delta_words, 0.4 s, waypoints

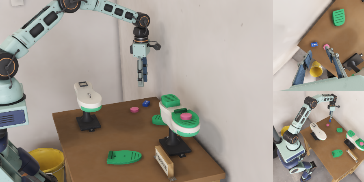R -7 737 1978, -1 100 -1, -25 -2 -97, 57. Camera 876, -2 37 93, 100 5 0

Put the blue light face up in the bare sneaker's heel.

R right 16 down 73 away 25 cw 7 tipright 1 open 1
